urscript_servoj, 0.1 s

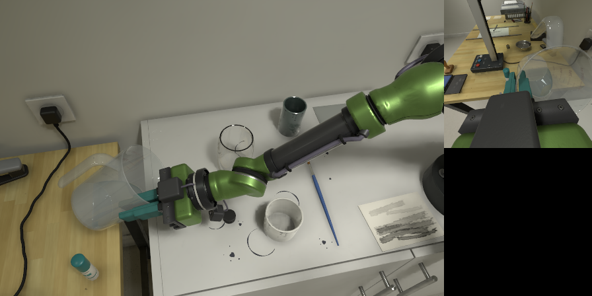R joints -46 51 -3 80 11 -26 -2, 526 484 129, 71 62 -33, 68 -72 12, 9. Camera 257 610 667, 32 -49 -81, -83 -56 2
servoj([-0.7949, 0.8973, -0.0570, 1.4031, 0.1944, -0.4499, -0.0351])
rq_move(231)

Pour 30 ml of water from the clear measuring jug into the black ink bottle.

servoj([-0.7954, 0.8998, -0.0583, 1.4012, 0.1977, -0.4600, -0.0349])
rq_move(255)
